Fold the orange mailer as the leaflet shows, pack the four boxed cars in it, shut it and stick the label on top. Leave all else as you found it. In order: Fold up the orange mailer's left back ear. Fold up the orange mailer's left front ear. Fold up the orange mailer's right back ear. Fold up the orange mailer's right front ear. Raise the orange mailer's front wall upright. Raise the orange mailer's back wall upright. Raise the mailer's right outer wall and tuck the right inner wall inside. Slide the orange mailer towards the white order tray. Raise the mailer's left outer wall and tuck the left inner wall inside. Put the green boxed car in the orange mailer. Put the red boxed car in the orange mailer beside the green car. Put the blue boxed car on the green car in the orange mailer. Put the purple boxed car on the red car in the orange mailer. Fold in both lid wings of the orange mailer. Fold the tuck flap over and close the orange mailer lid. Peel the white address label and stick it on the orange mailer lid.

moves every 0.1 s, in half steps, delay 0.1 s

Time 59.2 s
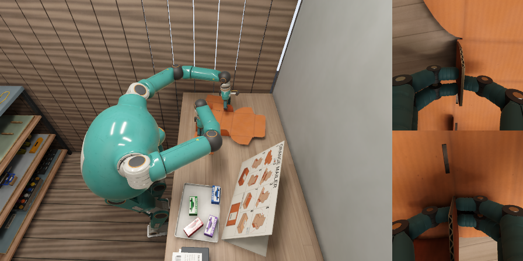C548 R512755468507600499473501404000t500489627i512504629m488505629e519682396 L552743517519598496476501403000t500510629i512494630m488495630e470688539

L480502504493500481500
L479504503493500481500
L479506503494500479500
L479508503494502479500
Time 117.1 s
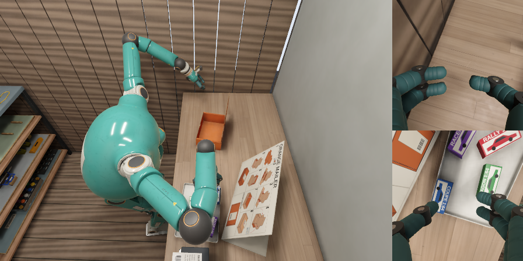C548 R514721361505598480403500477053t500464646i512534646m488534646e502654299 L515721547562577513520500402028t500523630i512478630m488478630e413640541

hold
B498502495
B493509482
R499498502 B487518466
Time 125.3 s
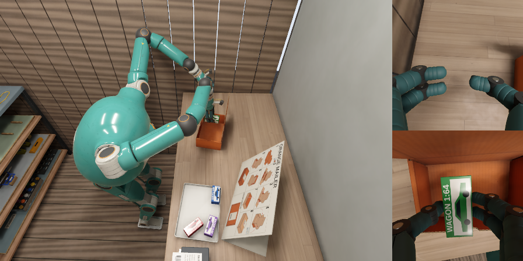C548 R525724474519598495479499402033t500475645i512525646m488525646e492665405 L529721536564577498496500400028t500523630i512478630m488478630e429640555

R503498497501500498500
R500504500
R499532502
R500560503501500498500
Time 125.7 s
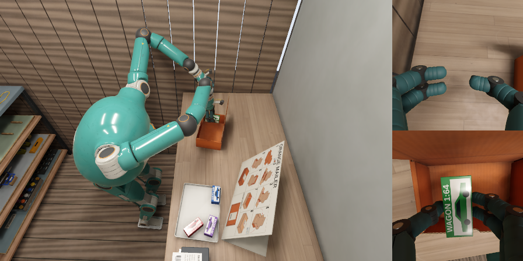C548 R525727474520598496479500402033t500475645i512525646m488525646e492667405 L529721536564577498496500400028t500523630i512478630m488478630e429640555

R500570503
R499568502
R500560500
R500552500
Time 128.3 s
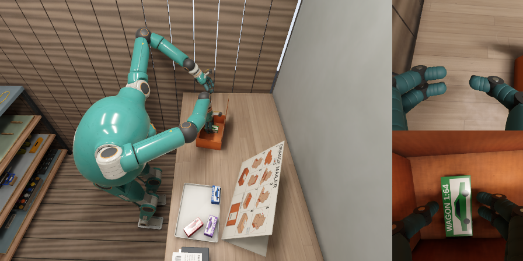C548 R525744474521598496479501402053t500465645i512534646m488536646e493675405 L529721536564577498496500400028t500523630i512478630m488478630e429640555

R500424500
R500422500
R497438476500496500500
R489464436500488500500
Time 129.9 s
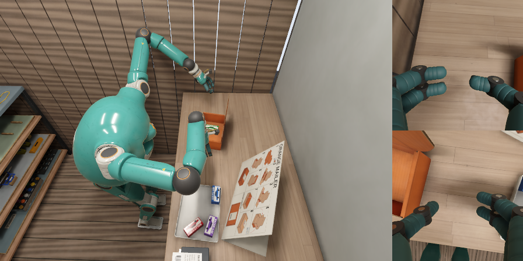C548 R514721408521598505517501402052t500465645i512534646m488535646e490660328 L529721536564577498496500400028t500523630i512478630m488478630e429640555

R484504399497482500500
R484506399499484502500
R485508398500484500500e417496415
R485512398498484499500
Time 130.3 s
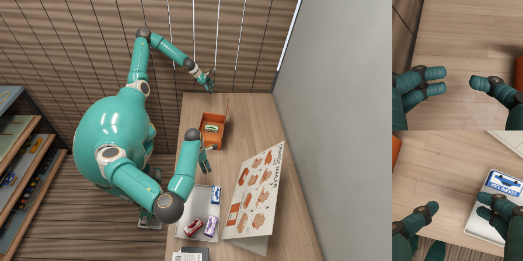C548 R510722386520598507530501405052t500465645i512534646m488535646e474660307 L529721536564577498496500400028t500523630i512478630m488478630e429640555

R484512399497484500500
R482510398497482500500
R485512398499482502500
R485512398500484500500
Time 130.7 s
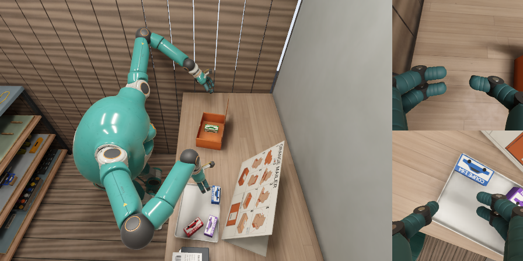C548 R506725360518598510544501410052t500465645i512534646m488535646e452659294 L529721536564577498496500400028t500523630i512478630m488478630e429640555

R485512398498484499500
R484512399497482500500
R484512396497482500500
R484512396498482499500
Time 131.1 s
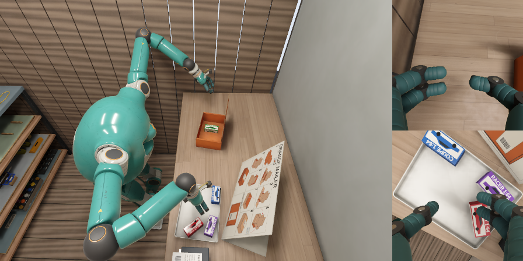C548 R503727341517598512554501416052t500465645i512534646m488535646e431656289 L529721536564577498496500400028t500523630i512478630m488478630e429640555

R487510420498486499500
R493504462
R499502492499498502500
hold
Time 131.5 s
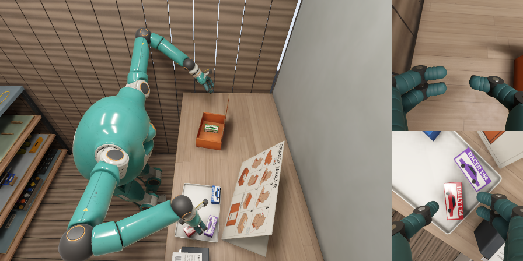C548 R500729327517598513560501420052t500465645i512534646m488535646e424654289 L529721536564577498496500400028t500523630i512478630m488478630e429640555

hold
hold
R490534502
R483568504498498499500
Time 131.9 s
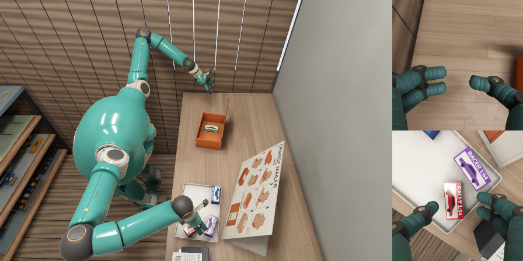C548 R500729328517598513560500420052t500465645i512534646m488535646e425654289 L529721536564577498496500400028t500523630i512478630m488478630e429640555

R485568505
R490554502
R496544502
R499538502
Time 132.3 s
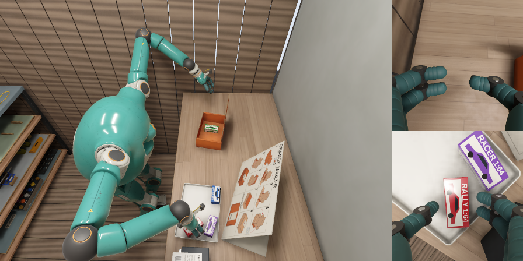C548 R497743328517598513561500421052t500465645i512534646m488535646e427656289 L529721536564577498496500400028t500523630i512478630m488478630e429640555

R500522500
hold
hold
R500500500t500504500i500496500m500496500
Rt500505500m500495500
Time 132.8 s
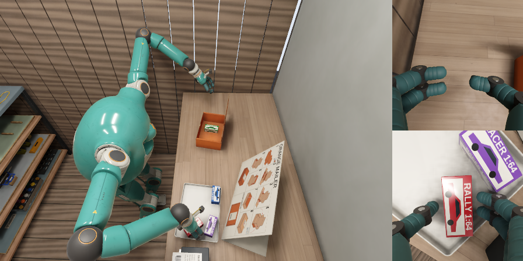C548 R497747328517598513561500421052t500465645i512534646m488535646e428657288 L529721536564577498496500400028t500523630i512478630m488478630e429640555

Rt500505500i500495500
Rt500505500i500496500m500495500
Rt500505500i500496500m500495500
Rt500505500i500496500m500495500
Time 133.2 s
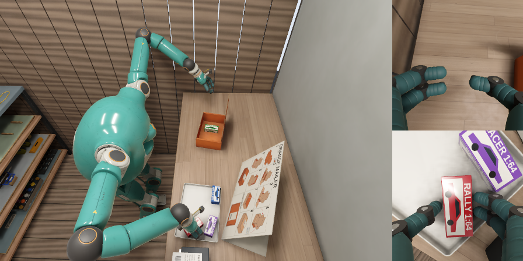C548 R497747328517598513561500421041t500471645i512529646m488529646e428657288 L529721536564577498496500400028t500523630i512478630m488478630e429640555

Rt500505500i500496500m500495500
Rt500502500i500496500m500495500
Ri500500501m500499500
Rt500505498i500498499m500498499
Rt500509498i500496499m500496499
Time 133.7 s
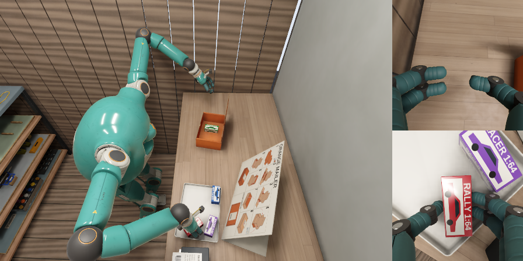C548 R497747328517598513561500421035t500474646i512526647m488526647e428657288 L529721536564577498496500400028t500523630i512478630m488478630e429640555

Rt500510497i500494498m500494498
Rm500493498
Ri500493498m500492498
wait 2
R500470500
R500440503
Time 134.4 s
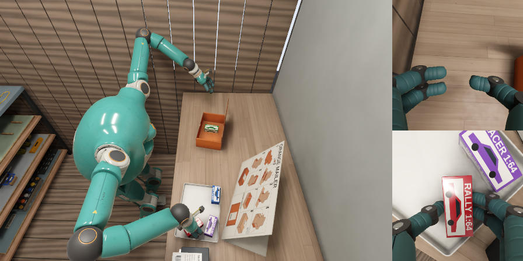C548 R497747328517598513561500421033t500475645i512526646m488526646e427656289 L529721536564577498496500400028t500523630i512478630m488478630e429640555

R503422521500502500500
R508424543500508500500
R512444571502514501500
R517470594502518501500
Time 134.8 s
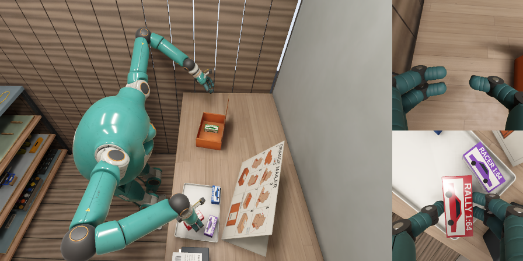C548 R498731335518598512557499418033t500475645i512526646m488526646e429655289 L529721536564577498496500400028t500523630i512478630m488478630e429640555

R519482601502520501500e590518512
R519484604502520501500e599514519
R519484604501520498500e605510532
R516486604503520500500
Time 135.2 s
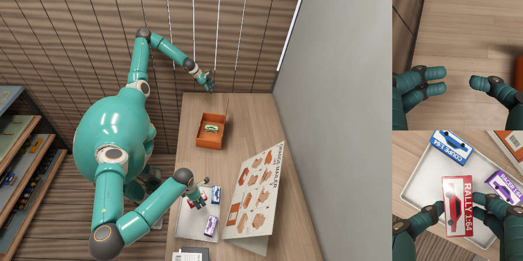C548 R503726357519598509545500411033t500475645i512526646m488526646e450659293 L529721536564577498496500400028t500523630i512478630m488478630e429640555

R518484605502520501500
R521484605502520501500
R519486604503520500500
R518486602503520500500e589494584
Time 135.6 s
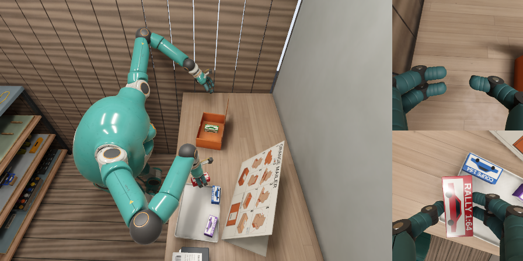C548 R507723380520598506531500405033t500475645i512526646m488526646e474661307 L529721536564577498496500400028t500523630i512478630m488478630e429640555

R516488604502520501500
R516492604500520500500
R519496604500520500500
R519496604502518501500
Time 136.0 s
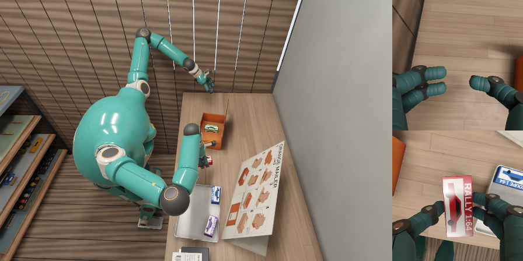C548 R511721402521598503516499401033t500475645i512526646m488526646e491660329 L529721536564577498496500400028t500523630i512478630m488478630e429640555

R518500605503518500500
R518504605503520500500e534496608
R518506602500520500500
R519506601500520500500
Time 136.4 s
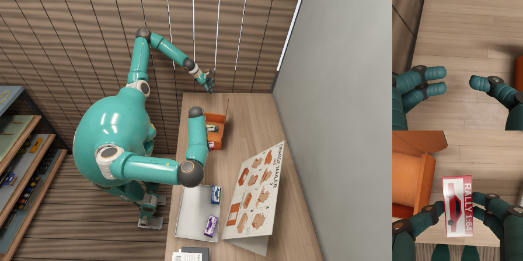C548 R516721428521598499499500400033t500475645i512526646m488526646e499660354 L529721536564577498496500400028t500523630i512478630m488478630e429640555

R518510602501520498500
R519508604501518498500
R518510602502518501500
R517508594502518501500
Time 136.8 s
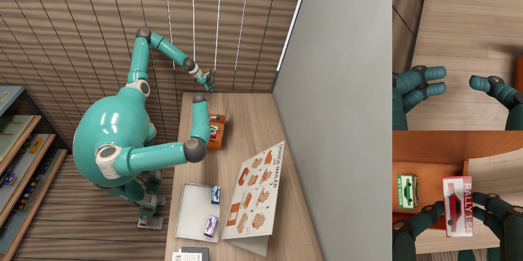C548 R520723448520598496486499401033t500475645i512526646m488526646e500662379 L529721536564577498496500400028t500523630i512478630m488478630e429640555

R511504557501512498500
R504502520
hold
hold
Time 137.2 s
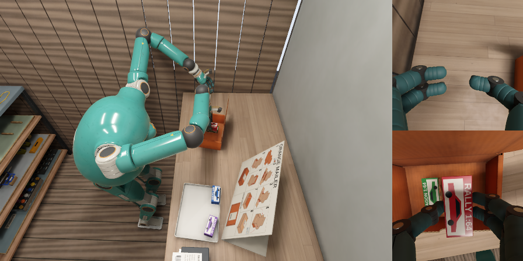C548 R522724459520598495479500402033t500475645i512526646m488526646e498663387 L529721536564577498496500400028t500523630i512478630m488478630e429640555

R500530497
R500562494500498500500
R501572496
R501568498
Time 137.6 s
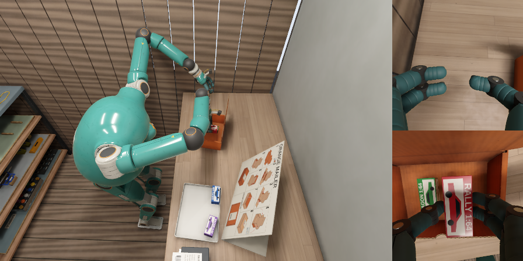C548 R522733458520598496480500402033t500475645i512526646m488526646e499669386 L529721536564577498496500400028t500523630i512478630m488478630e429640555

R500562500
R500554500
R501540498
R500528500
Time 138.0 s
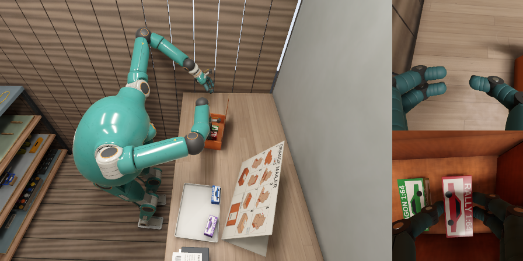C548 R522746458520598496480500402033t500475645i512526646m488526646e500676387 L529721536564577498496500400028t500523630i512478630m488478630e429640555

R500516500
hold
R498506499
hold
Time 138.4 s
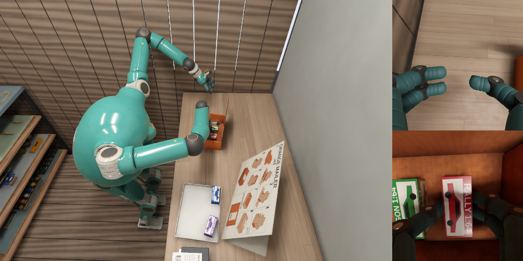C548 R522748458521598496480500402033t500475645i512525646m488525646e499676387 L529721536564577498496500400028t500523630i512478630m488478630e429640555

Rt500506498i500496499m500495499
Rt500502500i500498500m500498500
Rt500499500i500501500m500501500
Rt500498500i500502500m500502500
Rt500497500i500504500m500504500
Rt500496500i500505500m500504500
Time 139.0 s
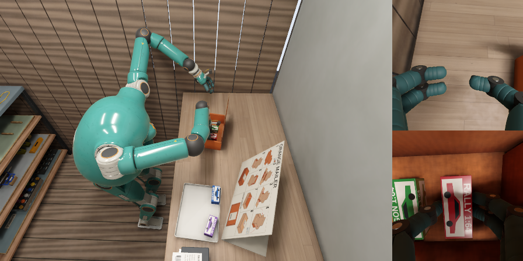C548 R522749457521598496480500402037t500473645i512527646m488527646e500677387 L529721536564577498496500400028t500523630i512478630m488478630e429640555

Rt500492500i500506500m500507500
hold
Ri500504500
hold
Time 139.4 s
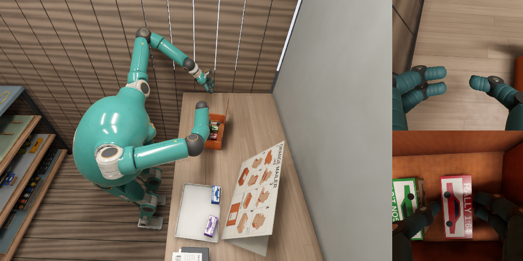C548 R522749457520598496480500402052t500465645i512533646m488534646e499677387 L529721536564577498496500400028t500523630i512478630m488478630e429640555

hold
hold
R500496500
R500480500
R500460500i500500501
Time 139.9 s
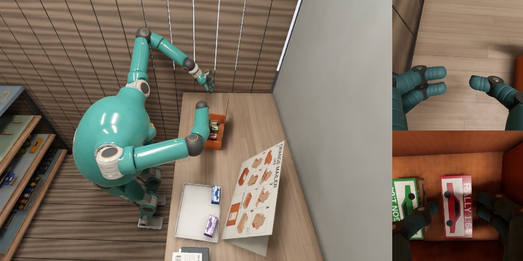C548 R522747458520598496480500402052t500464645i512534646m488534646e500676387 L529721536564577498496500400028t500523630i512478630m488478630e429640555

R500442500
R500428500
R500422500
R498428493500502500500
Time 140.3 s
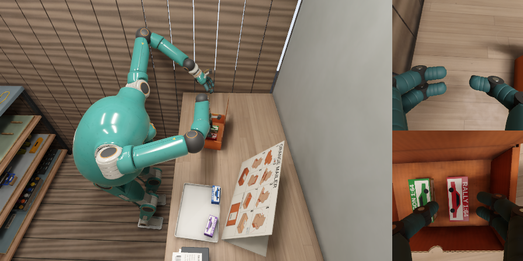C548 R522730457521598496480500402053t500464645i512534647m488534646e499667386 L529721536564577498496500400028t500523630i512478630m488478630e429640555

R495450456501520498500
R492474414501538498500
R489486396501546498500
R489488396501548498500
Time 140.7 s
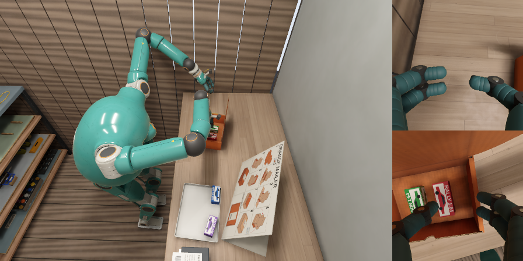C548 R520724442521597492458502409053t500464645i512534647m488534646e501662372 L529721536564577498496500400028t500523630i512478630m488478630e429640555

R491488397503548500500
R491488397503546500500e492484411
R494490397501548498500e485478416
R496492397501548498500e481486415
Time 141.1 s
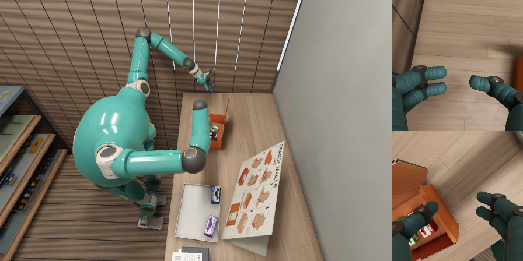C548 R518722419519597487428505431053t500464645i512534647m488534646e499658352 L529721536564577498496500400028t500523630i512478630m488478630e429640555

R502496396501548498500
R506504395501548498500
R512508397501548498500
R518514397501548498500
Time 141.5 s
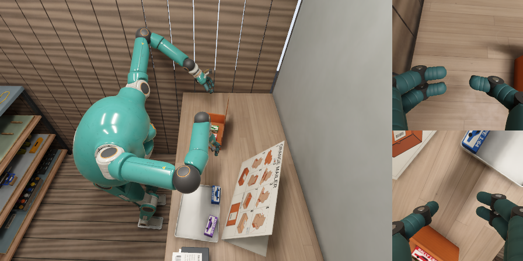C548 R519722396515597482408507462053t500464645i512534647m488534646e493658333 L529721536564577498496500400028t500523630i512478630m488478630e429640555

R524516399500548497500
R527520402500548497500e466504442
R527522402501546498500
R526520406503542497500
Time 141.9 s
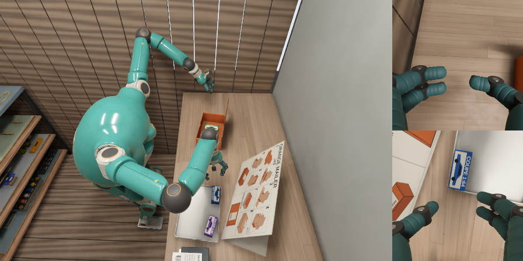C548 R524726373510597479400509497053t500464645i512534647m488534646e485660319 L529721536564577498496500400028t500523630i512478630m488478630e429640555

R515512442501526498500
hold
hold
R500500503
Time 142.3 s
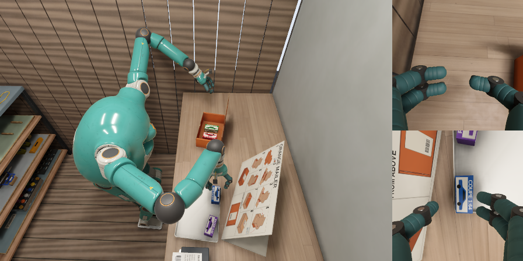C548 R526728366508597478401510509053t500464645i512534647m488534646e482661315 L529721536564577498496500400028t500523630i512478630m488478630e429640555

hold
hold
R494536498
R488570495500502500500
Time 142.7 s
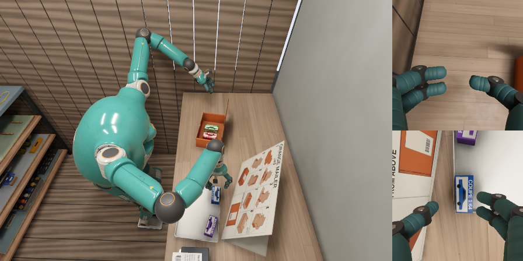C548 R525731366508597478401510509053t500464645i512534647m488534646e482662315 L529721536564577498496500400028t500523630i512478630m488478630e429640555

R490572497
R494558498
R497548500
R500538500
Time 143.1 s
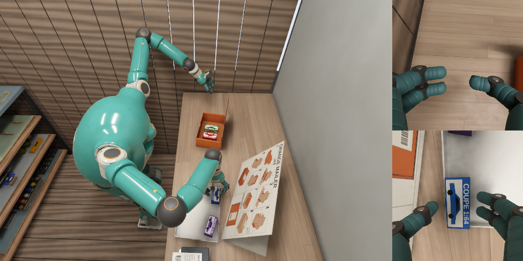C548 R524744365507597478401510510053t500464645i512534647m488534646e483669315 L529721536564577498496500400028t500523630i512478630m488478630e429640555

R500520500e503504503
hold
R500500500
hold
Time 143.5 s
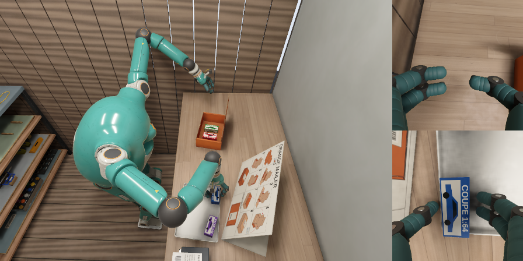C548 R524747365508597478401510510053t500464645i512534647m488534646e484670315 L529721536564577498496500400028t500523630i512478630m488478630e429640555

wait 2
Rt500505500i500495500m500496500
hold
Rt500505500i500495500m500495500
Rt500505500i500495500m500496500
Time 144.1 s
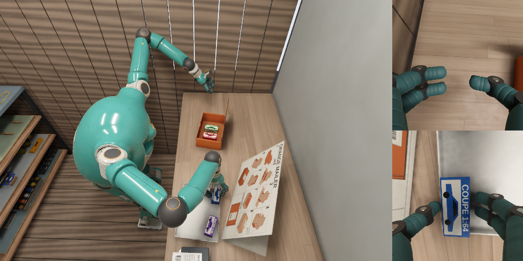C548 R524747365508597478401510510044t500469645i512530647m488531646e484670315 L529721536564577498496500400028t500523630i512478630m488478630e429640555

Rt500505500i500494500m500496500
Rt500505500i500495500m500496500
Rt500505500i500495500m500496500
Rt500499500i500499500m500496501
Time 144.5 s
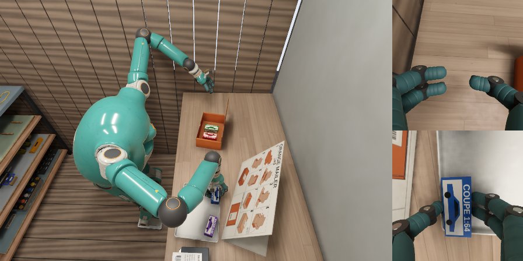C548 R524747365508597478401510510036t500473646i512526647m488526646e484670315 L529721536564577498496500400028t500523630i512478630m488478630e429640555

Rt500501499i500498499m500501500
Rt500505499i500496499m500498500
Rt500509498i500494499m500496499
Rt500510497i500493498m500494498
Ri500492498m500494498
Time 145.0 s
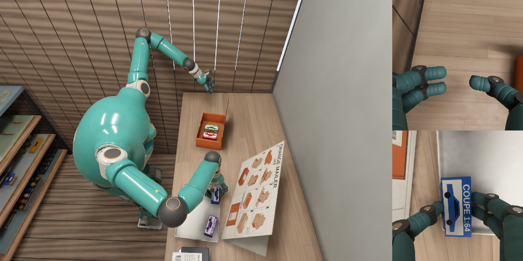C548 R524747365508597478401510510034t500474645i512525647m488526647e484670315 L529721536564577498496500400028t500523630i512478630m488478630e429640555

Rt500509498m500493498
Ri500491498
hold
hold
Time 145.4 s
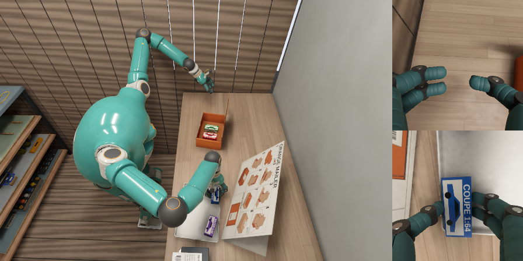C548 R524747365508597478401510510034t500475645i512525647m488526646e484670315 L529721536564577498496500400028t500523630i512478630m488478630e429640555

R500470500
R499438502500498500500
R494418519500492500500
R489418541500484500500
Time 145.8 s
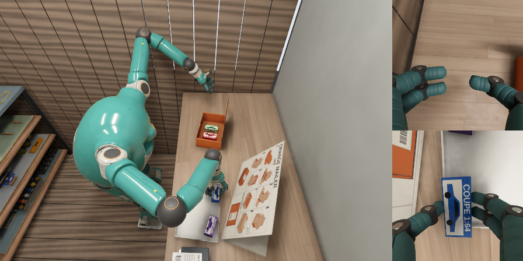C548 R524738366508597478401510508033t500474645i512525647m488525646e483665315 L529721536564577498496500400028t500523630i512478630m488478630e429640555

R485438569498474499500
R481460589500464500500e531476550
R481470599500460500500
R481472602500460500500
